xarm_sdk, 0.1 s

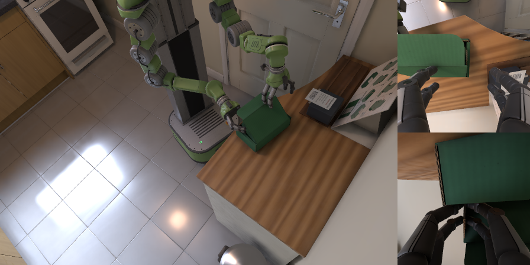R 553 -68 896, 99 -7 -14, 8 99 7, 0, tips 19 -4 146, 18 8 146, -18 7 146, -18 -6 146. L 557 118 969, 18 0 -98, 0 100 0, 100, tips 18 58 147, 18 -58 147, -18 -58 147, -18 58 147. Base. Camera 1038 -482 1962, -48 19 -85, 58 80 -14
right.set_servo_cartesian([552.7, -67.6, 896.1, 152.0, 81.2, 147.8])
right.set_gripper_position(0)
right.move_thumb(18.5, -4.5, 146.1)
right.move_index(18.4, 8.4, 145.7)
right.move_middle(-18.4, 7.5, 146.1)
right.move_ring(-18.4, -6.0, 145.5)
left.set_servo_cartesian([556.5, 117.5, 968.6, -180.0, 10.3, -179.9])
left.set_gripper_position(676)
left.move_thumb(18.2, 58.0, 146.6)
left.move_index(18.4, -58.3, 146.7)
left.move_middle(-18.4, -58.1, 146.5)
left.move_ring(-18.4, 58.0, 146.8)
base.move(0.0, 0.0, 0.0)

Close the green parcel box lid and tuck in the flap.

right.set_servo_cartesian([552.9, -68.1, 896.8, 151.1, 81.5, 146.9])
right.move_thumb(18.5, 7.9, 139.8)
right.move_index(18.4, -8.9, 137.0)
right.move_middle(-18.4, -9.2, 137.1)
right.move_ring(-18.4, 7.9, 138.8)
left.set_servo_cartesian([556.7, 117.7, 968.2, -180.1, 10.3, -180.0])
left.move_thumb(18.2, 58.2, 146.6)
left.move_index(18.4, -58.6, 147.0)
left.move_middle(-18.4, -58.4, 147.1)
left.move_ring(-18.4, 58.3, 146.8)
base.move(-0.1, -0.1, 0.0)
